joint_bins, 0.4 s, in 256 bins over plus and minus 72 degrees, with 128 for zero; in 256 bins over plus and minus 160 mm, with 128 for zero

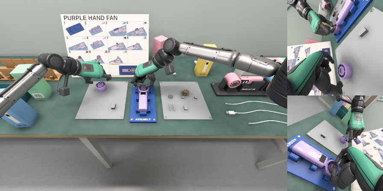R joints 94 24 -97 68 121 -53 -57, 576 4 36, 1 3 -100, 4 100 3, 9, tips 17 29 107, 17 64 109, 7 43 74, -10 40 66, -21 39 60. L joints 48 47 -36 94 73 -58 -60, 608 210 44, 45 8 -89, -25 97 -3, 41, tips 15 -9 117, 15 -85 118, 7 -43 74, -10 -40 66, -22 -39 59. Torso joints 210. Base. Head 0 39. Camera 156 0 450, 66 0 -75, 0 -100 0

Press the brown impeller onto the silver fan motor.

134 139 126 139 128 129 136 69 126 120 127 127 138 127 128 128 128 128 128 128 128 128 128 128 128 128 128 128 128 128 110 128 128 128 128 128 128 128 128 128 128 128 128 128 128 128 128 128 128 128 128 128
